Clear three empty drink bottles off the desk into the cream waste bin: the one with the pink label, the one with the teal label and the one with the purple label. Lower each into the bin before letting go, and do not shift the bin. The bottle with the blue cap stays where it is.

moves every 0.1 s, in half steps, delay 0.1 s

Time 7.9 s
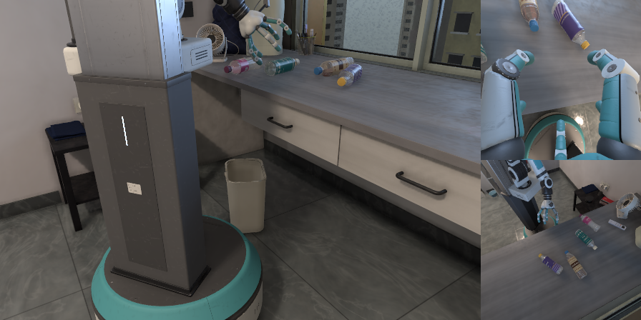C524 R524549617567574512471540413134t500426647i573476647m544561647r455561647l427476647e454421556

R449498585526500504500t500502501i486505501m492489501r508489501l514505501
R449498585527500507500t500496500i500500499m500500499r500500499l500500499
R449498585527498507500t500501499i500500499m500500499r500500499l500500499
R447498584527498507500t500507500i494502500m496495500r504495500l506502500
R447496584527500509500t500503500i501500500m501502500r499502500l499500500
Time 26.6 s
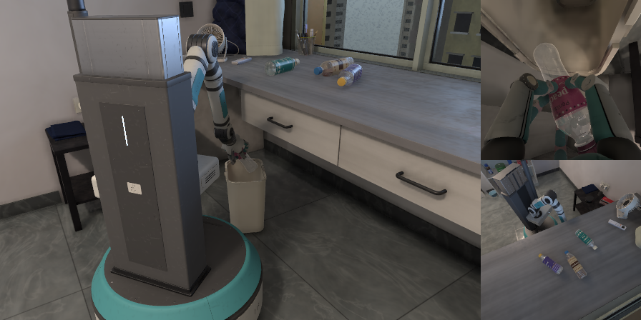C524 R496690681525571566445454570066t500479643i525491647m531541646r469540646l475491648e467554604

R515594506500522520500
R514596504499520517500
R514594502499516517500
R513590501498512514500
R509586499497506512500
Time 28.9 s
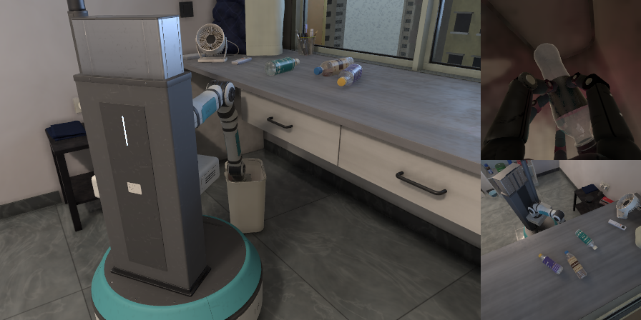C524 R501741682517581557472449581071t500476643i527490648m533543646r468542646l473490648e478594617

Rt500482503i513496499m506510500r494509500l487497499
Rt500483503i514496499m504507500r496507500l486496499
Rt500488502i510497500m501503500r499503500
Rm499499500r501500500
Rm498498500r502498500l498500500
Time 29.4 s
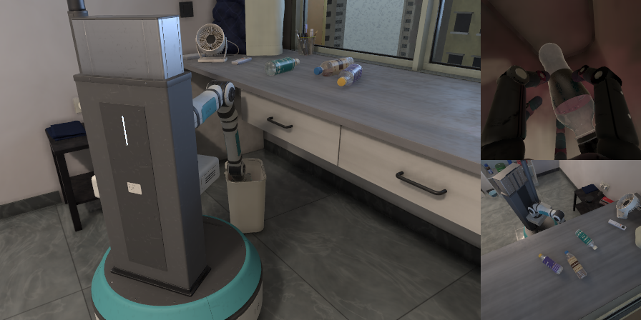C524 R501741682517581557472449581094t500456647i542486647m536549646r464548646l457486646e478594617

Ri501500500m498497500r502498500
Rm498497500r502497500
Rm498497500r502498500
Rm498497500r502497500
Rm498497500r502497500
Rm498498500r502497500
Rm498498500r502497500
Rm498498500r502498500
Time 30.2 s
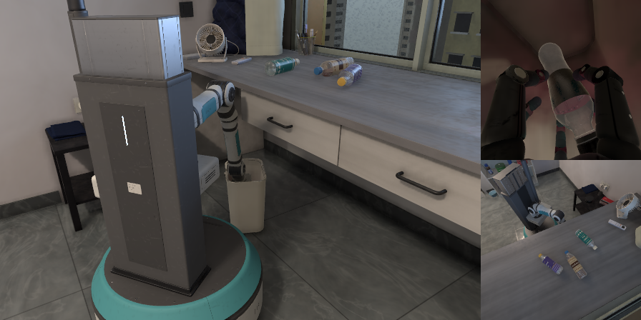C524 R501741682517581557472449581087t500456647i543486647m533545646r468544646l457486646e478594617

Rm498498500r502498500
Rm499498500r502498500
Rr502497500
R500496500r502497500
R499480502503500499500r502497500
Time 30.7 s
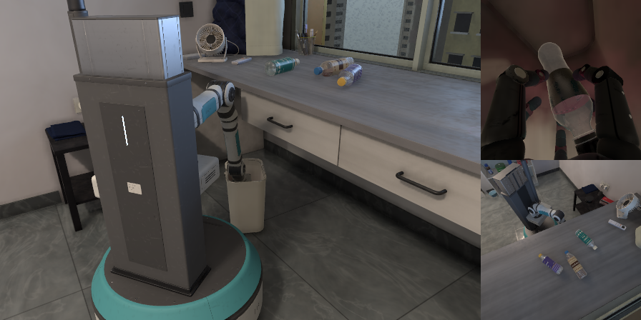C524 R501741682517581557472449581083t500456647i543486647m531543646r470541646l457486646e478594617

R498458504505502498500m499499500r502497500
R496434505507502494500m498498500r502497500
R495416502506502492500r502497500
R493404501505500489500m498497500
R491400501505496489500m498497500
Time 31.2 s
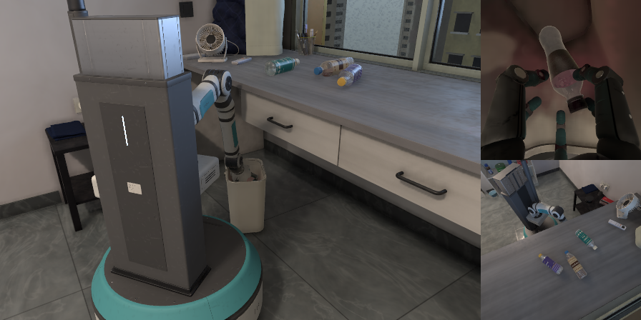C524 R500722683523576561469447579078t500456647i543486647m530541647r473537646l457486646e474578615

R488400497504490486500m498497500r501499500
R486400496501484483500
R487402495499480482500m498498500
R486402492499478482500m498498500
R484408491501480483500
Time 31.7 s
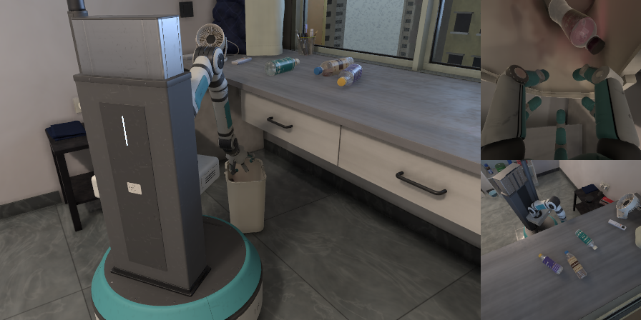C524 R497695682524572565450452572075t500456647i543486647m527538647r474537646l457486646e468555605

R482418490502484484500
R482438492502488486500
R484458496502492490500
R493478497
hold
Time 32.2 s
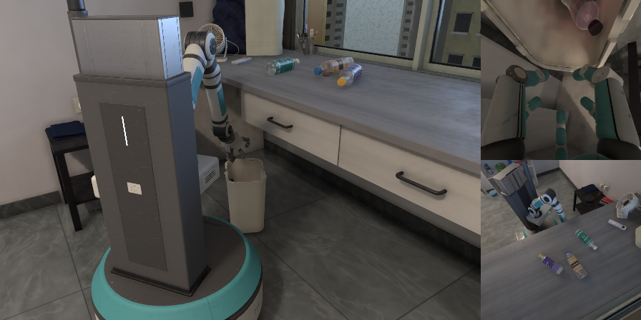C524 R492680680525568568438458566074t500456647i543486647m526537647r474536646l457486646e463545598

R500498500500500500500
hold
hold
R489482495501506509500t500498500i502500500m501501500r499501500l499499500
R477464493502512520500t500494500i505499500m503504500r497504500l495498500
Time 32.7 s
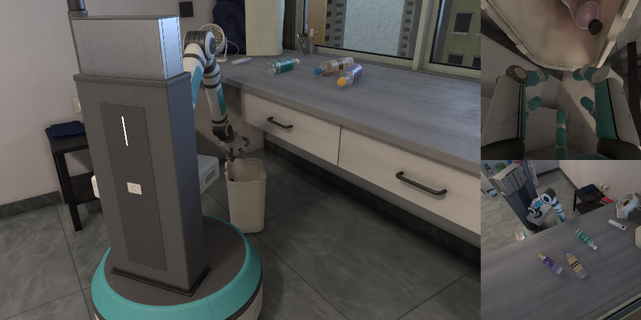C524 R491679680525569568440456567074t500455647i543486647m526537647r473537646l457486646e462543597

R469452491502516527500t500491500i508498500m505506500r495507500l492497500
R465450490501520529500t500489500i510497500m506508500r494509500l490497500
R463448489502522531500t500489500i511496500m507509500r493510500l489497500
R464446487502522531500t500489500i512496500m507510500r493510500l488496500
R466444488501522529500t500489500i512496500m507510500r493510500l488496500
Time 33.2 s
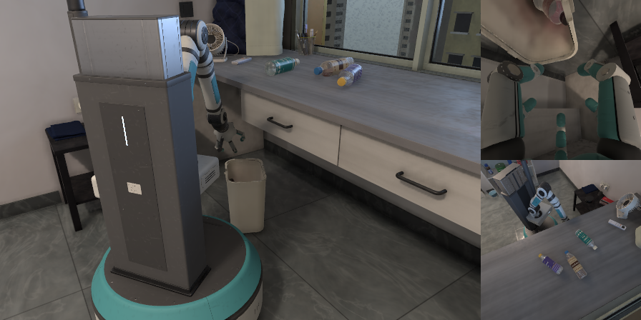C524 R482666677518574565468442575102t500440647i556482647m534547647r465548647l444482647e456533585

R466444488501522529500t500489500i512496500m507510500r493510500l488496500
R467442486501524529500t500489500i510497500m507509500r493509500l489497500
R467440486502524527500t500493500l493498500
R467440486502524527500
R467442486500526526500r499501500
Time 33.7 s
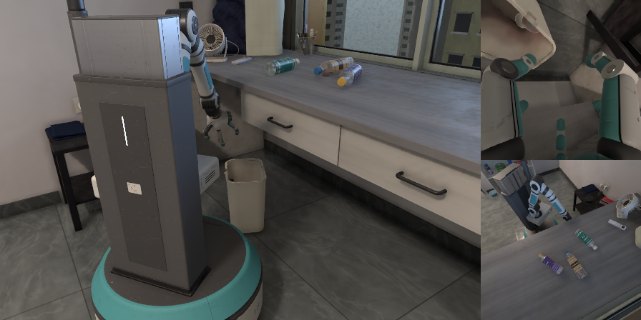C524 R472650673513577562501437578130t500427647i569478647m543559647r457559647l431478647e450524570

R465440485501528524500
R463440485501528524500
R463440485502528522500
R463440485502530522500
R463440485502530520500
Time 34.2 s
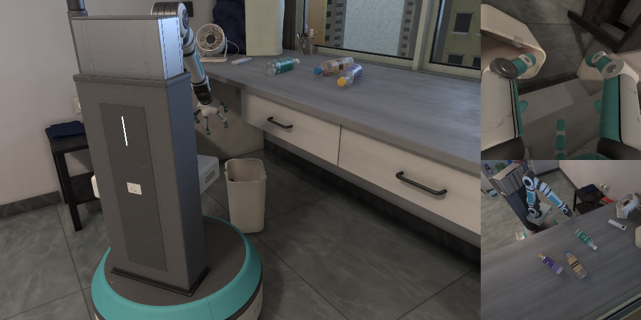C524 R463634669512579560536440572131t500427647i569478647m543559647r457560647l430478647e445519554

R464440483502530520500
R466440484504532521500
R467438486504532521500
R470436488503532519500
R474434489504532517500
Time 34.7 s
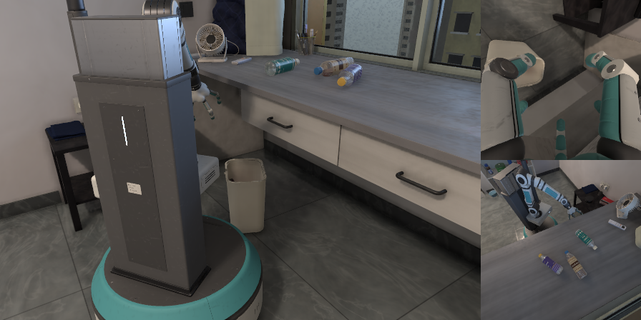C524 R454617665515580558565448555131t500427647i569478647m543559647r457560647l430478647e443517540

R478432491505532515500
R482430492505532515500
R489428495505534513500
R496428498506534511500
R506428502509534510500
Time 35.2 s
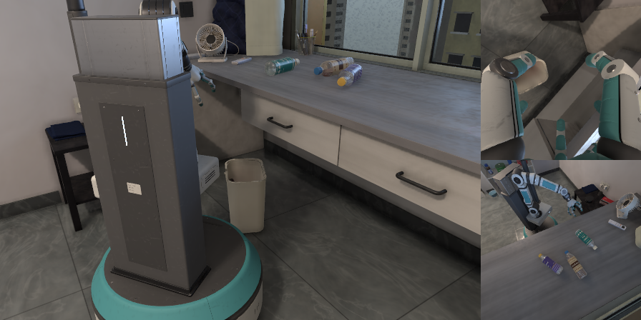C524 R450598664523579556585456528131t500427647i569478647m543559647r457560647l430478647e443517532

R514428504509534510500
R524430504509534510500
R534432506509534510500
R545436506511534509500
R556440506513532510500
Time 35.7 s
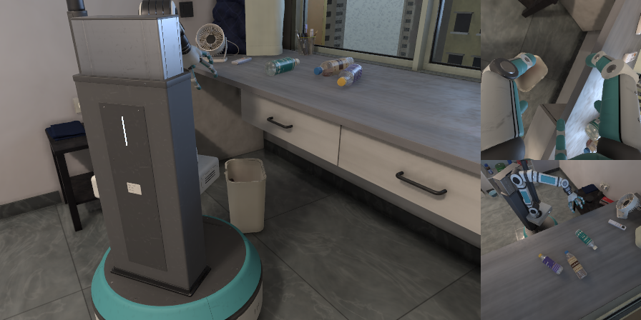C524 R457580665533577554593464495131t500427647i569478647m543559647r457560647l430478647e443518530

R566442504515532511500
R573446502515532511500
R580452501517530511500
R585456499519530512500
R590460497519530512500
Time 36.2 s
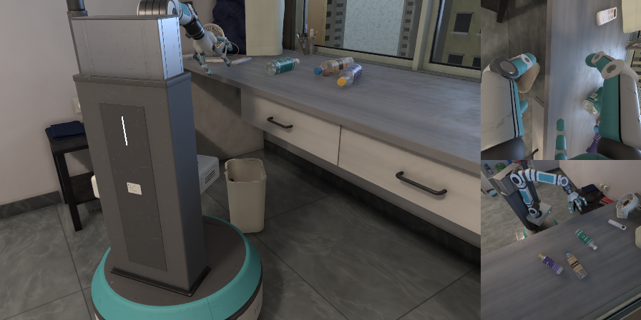C524 R478566666540573555590478463131t500427647i569478647m543559647r457560647l430478647e442518530

R591462495519528512500
R592466493519528512500
R592468493519528512500
R592472493519528512500
R592476493521528513500
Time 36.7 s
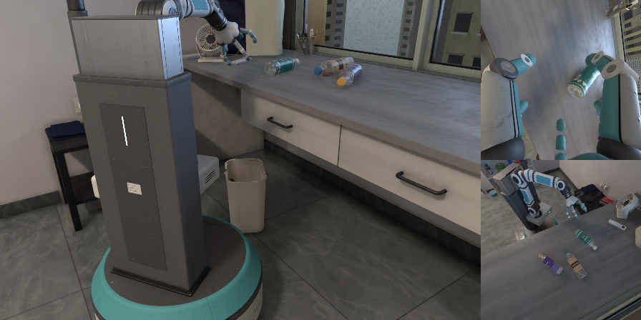C524 R503557665546569556579498438131t500427647i569478647m543559647r457560647l430478647e442517534

R591480495521528513500
R588486496519528512500
R577494497519526512500
R562500502517522511500
R542504503511514509500
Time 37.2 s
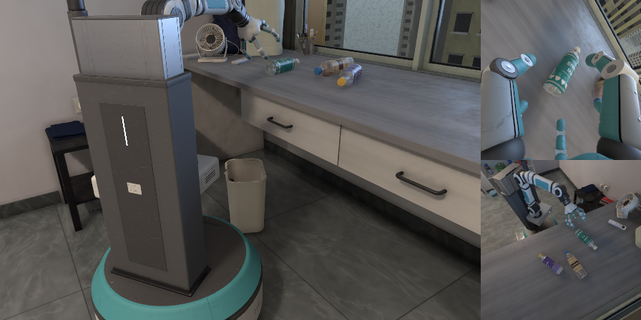C524 R525554665551566556560519422131t500427647i569478647m543559647r457560647l430478647e445517541

R525504502507508505500
R511502500504504502500
R503500499502502501500
hold
hold
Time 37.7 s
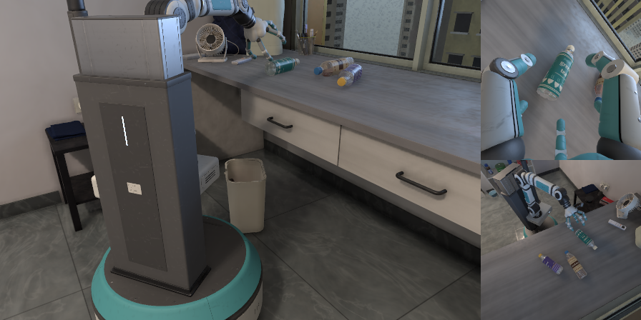C524 R529555665551565556556524421131t500427647i569478647m543559647r457560647l430478647e446518542

R511518511
R523538523
R530548528
R528548527
R523544523
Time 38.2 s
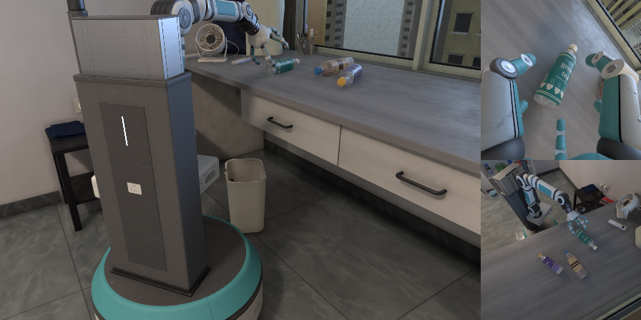C524 R534565671551565556556524421131t500427647i569478647m543559647r457560647l430478647e450518549

R518538518
R515532515
R514528512
R508514506
hold
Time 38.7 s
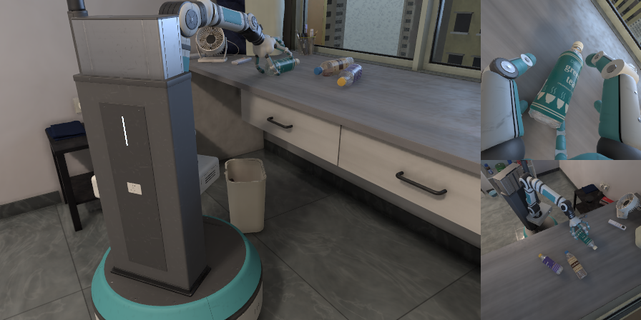C524 R538573676551565556556524421131t500427647i569478647m543559647r457560647l430478647e453520554

hold
hold
R501500498t500503500m499499500r501499500l501500500
R501504498t500506500i496501500m497496500r503496500l505501500
R501508498t500509500i493502500m495494500r505493500l508502500
R501508498t500510500i490503500m494492500r506492500l510503500
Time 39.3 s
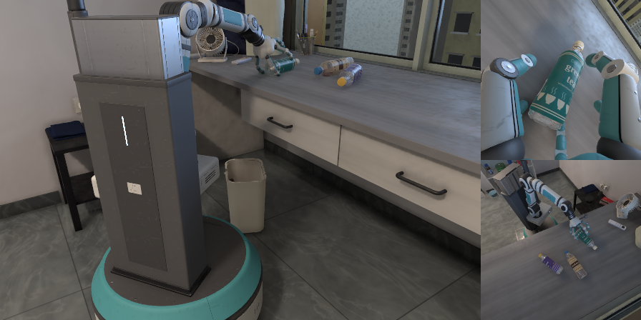C524 R538574676551565556556524421125t500431647i568478647m542557647r458558647l433478647e453520554

R499508497i490503500m493491500r507491500l511504500
R499508497t500505500i490503500m493491500r507491500l511504500
R501506498t500504500i489503500m493491500r507490500l511504500
R501506498t500505500i489504500m493491500r507490500l511504500
Rt500506500i489504500m493490500r507490500l511504500
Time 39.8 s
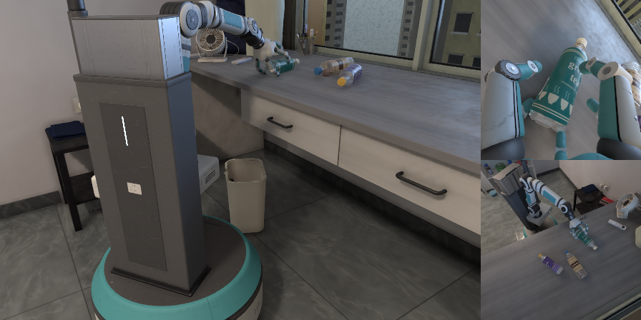C524 R538577676551565556556524421097t500441647i553483647m532545647r468545647l448483647e454520555

Rt500508500i489504500m493490500r498501500l498500500
Rt500509500i489504500m493490500
Rt500510500i488504500m493490500
Rt500511500i488504500m493490500
Rt500511500i488504500m493490500
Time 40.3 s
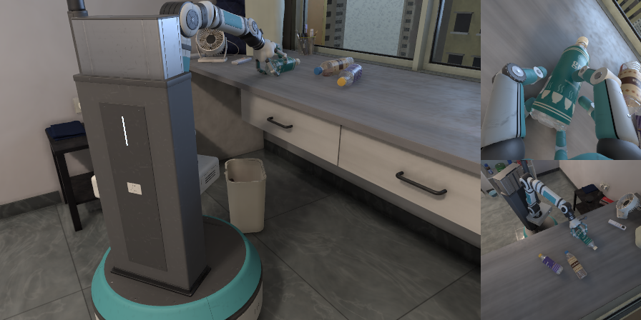C524 R538577676551565556556524421076t500453647i537488647m522531647r468544647l448483647e454520555

Rt500512500m493490500r499501500
Rt500511500i500500499m500500499
Rt500511500
Rt500502499i492503498m495493497r502497500l504501500
Rt500503498i486505496m490486495r506492499l509503499
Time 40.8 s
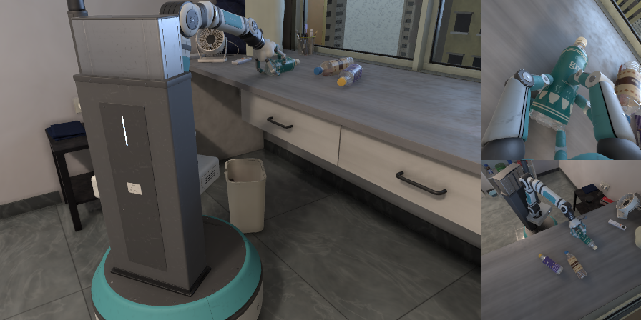C524 R538577676551565556556524421066t500467648i533489647m520529647r468545647l447483647e453520555

Rt500507495i482506493m487481492r510486497l514504497
R501500498t500510495i483508493l515505497
R499486497r507490498
R496466494m490485493r505491498l514507498
R494444493t500509497i486507494m490484493
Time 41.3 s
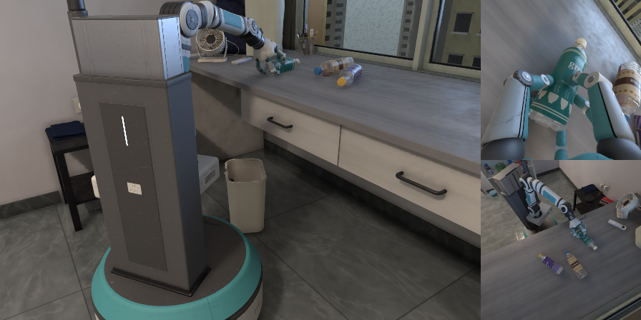C524 R538574675551565556557524421060t500467646i527491647m517525647r472541646l449482646e453520554

R494426493i491503496r504490498l513508498
R493416491
R493412491i494501497m491487493r504489498
R493418491
R495430491r503489498l512509497
